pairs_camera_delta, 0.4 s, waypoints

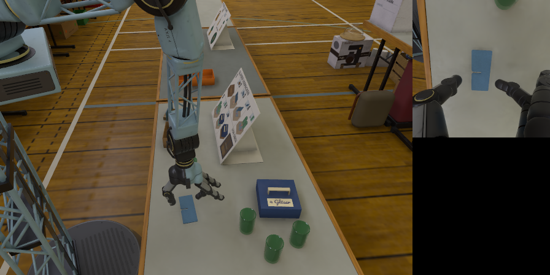R -69 222 1062, 1 79 62, 98 -13 16, 72, tips 0 -55 176, 30 122 159, 0 40 169, -30 120 161. Base. Camera 893, -1 -79 -62

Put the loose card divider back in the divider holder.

position x=+0 y=+0 z=+0 rotation rx=+0.0 ry=+0.7 rz=+0.2 grip=-17 thumb thumb_x=+0 thumb_y=+15 thumb_z=-11 index index_x=+0 index_y=+1 index_z=-2 middle middle_x=+0 middle_y=-4 middle_z=-6 ring ring_x=+0 ring_y=+5 ring_z=-5 | base forward=+0 left=+0 turn_left=+0.0
